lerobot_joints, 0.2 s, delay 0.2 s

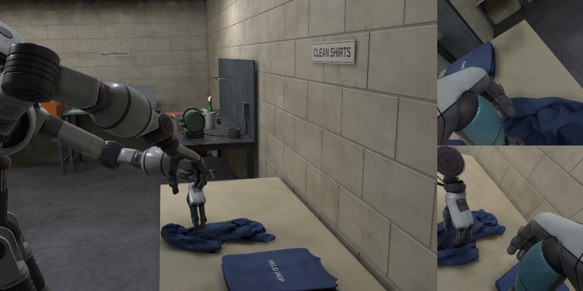R joints -28 116 18 119 75 -31 40, 592 -364 323, 0 0 -100, 96 29 -1, 70, tips 22 13 153, 30 103 155, 6 103 155. L joints 61 12 -64 70 79 -66 -49, 681 -154 88, 0 0 -100, 5 100 0, 38, tips 22 -29 153, 30 -87 155, 6 -87 155. Torso joints 568. Base. Camera 233 -1720 774, 33 92 -22, 94 -34 -3
{"right_j1.pos": -28.1, "right_j2.pos": 116.2, "right_j3.pos": 17.8, "right_j4.pos": 119.2, "right_j5.pos": 74.9, "right_j6.pos": -30.8, "right_j7.pos": 39.7, "right_grip.pos": 59, "right_thumb_x.pos": 21.6, "right_thumb_y.pos": 12.7, "right_thumb_z.pos": 153.4, "right_index_x.pos": 29.8, "right_index_y.pos": 102.9, "right_index_z.pos": 154.8, "right_middle_x.pos": 5.9, "right_middle_y.pos": 102.9, "right_middle_z.pos": 154.5, "left_j1.pos": 61.2, "left_j2.pos": 11.6, "left_j3.pos": -64.0, "left_j4.pos": 69.7, "left_j5.pos": 78.7, "left_j6.pos": -66.3, "left_j7.pos": -49.2, "left_grip.pos": 32, "left_thumb_x.pos": 21.6, "left_thumb_y.pos": -29.0, "left_thumb_z.pos": 153.2, "left_index_x.pos": 29.8, "left_index_y.pos": -86.6, "left_index_z.pos": 154.8, "left_middle_x.pos": 5.5, "left_middle_y.pos": -87.5, "left_middle_z.pos": 155.0, "t1.pos": 568.4, "forward.pos": 0.0, "left.pos": 0.0, "turn_left.pos": 0.0}

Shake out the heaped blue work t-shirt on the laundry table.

{"right_j1.pos": -28.0, "right_j2.pos": 116.1, "right_j3.pos": 17.7, "right_j4.pos": 119.2, "right_j5.pos": 75.0, "right_j6.pos": -30.8, "right_j7.pos": 39.6, "right_grip.pos": 59, "right_thumb_x.pos": 21.6, "right_thumb_y.pos": 11.5, "right_thumb_z.pos": 153.4, "right_index_x.pos": 29.7, "right_index_y.pos": 104.0, "right_index_z.pos": 154.8, "right_middle_x.pos": 5.9, "right_middle_y.pos": 103.0, "right_middle_z.pos": 154.5, "left_j1.pos": 59.9, "left_j2.pos": 10.1, "left_j3.pos": -65.3, "left_j4.pos": 65.2, "left_j5.pos": 79.5, "left_j6.pos": -64.0, "left_j7.pos": -53.9, "left_grip.pos": 32, "left_thumb_x.pos": 21.7, "left_thumb_y.pos": -28.7, "left_thumb_z.pos": 153.3, "left_index_x.pos": 29.7, "left_index_y.pos": -86.8, "left_index_z.pos": 154.9, "left_middle_x.pos": 5.5, "left_middle_y.pos": -87.4, "left_middle_z.pos": 155.0, "t1.pos": 568.3, "forward.pos": 0.1, "left.pos": 0.0, "turn_left.pos": 0.0}
